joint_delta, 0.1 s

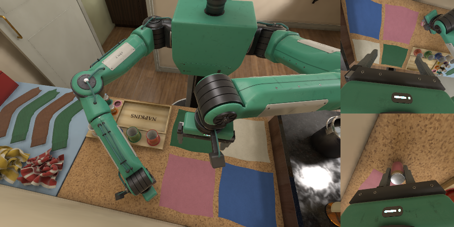R joints 92 26 -114 74 98 -68 89, 695 -178 38, 0 0 -100, -68 -73 0, 36. L joints 112 16 -90 85 -69 97 -110, 578 4 375, 0 0 -100, 0 -100 0, 110. Torso joints 625. Base. Camera 762 -43 817, -51 -12 -85, -18 98 -3

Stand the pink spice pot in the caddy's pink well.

R502501501501501498500497 B500500500
